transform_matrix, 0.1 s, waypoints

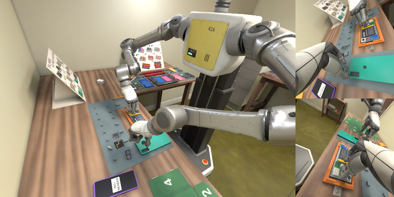R 460 -77 36, -14 4 -99, 13 99 2, 6, tips 17 35 122, 18 67 124, 7 47 80, -11 43 71. L 547 161 54, 0 0 -100, -50 87 0, 1, tips 18 -38 122, 19 -64 124, 7 -47 80, -11 -44 71. Base. Camera 744 495 528, -45 -71 -54, -86 50 7
right matrix: -0.981 0.135 -0.138 0.460 0.130 0.991 0.039 -0.077 0.142 0.020 -0.990 0.036; gripper: 0.006; thumb: 0.017 0.035 0.122; index: 0.018 0.067 0.124; middle: 0.007 0.047 0.080; ring: -0.011 0.043 0.071
left matrix: -0.866 -0.500 0.002 0.547 -0.500 0.866 -0.002 0.161 0.000 -0.003 -1.000 0.054; gripper: 0.001; thumb: 0.018 -0.038 0.122; index: 0.019 -0.064 0.124; middle: 0.007 -0.047 0.080; ring: -0.011 -0.044 0.071
base: 0.000 0.000 0.000

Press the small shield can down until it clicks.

right matrix: -0.981 0.135 -0.139 0.460 0.130 0.991 0.039 -0.077 0.143 0.020 -0.990 0.034; gripper: 0.003; thumb: 0.018 0.039 0.122; index: 0.019 0.063 0.124
left matrix: -0.863 -0.506 -0.002 0.547 -0.506 0.863 -0.009 0.161 0.006 -0.007 -1.000 0.053; thumb: 0.017 -0.038 0.123; index: 0.019 -0.063 0.123
